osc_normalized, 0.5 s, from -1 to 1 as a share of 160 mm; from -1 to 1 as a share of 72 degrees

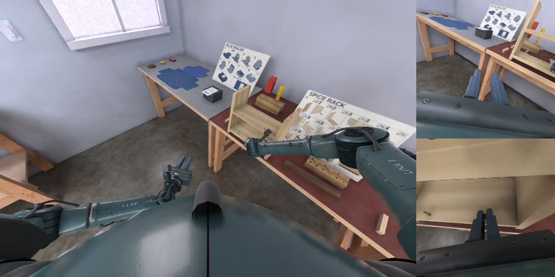R 583 -276 836, 62 -41 -66, -56 -83 0, 6. L 462 102 879, 95 -25 -19, -25 -97 0, 20. Base. Head 0 49. Camera 105 1 1432, 66 0 -75, 0 -100 0

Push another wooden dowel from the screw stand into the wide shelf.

[-0.001, 0.000, 0.051, -0.006, -0.008, -0.003, 0.66, 0.000, 0.000, 0.000, 0.000, 0.000, 0.000, 0.64, 0.000, 0.000, 0.000, 0.000, 0.000]
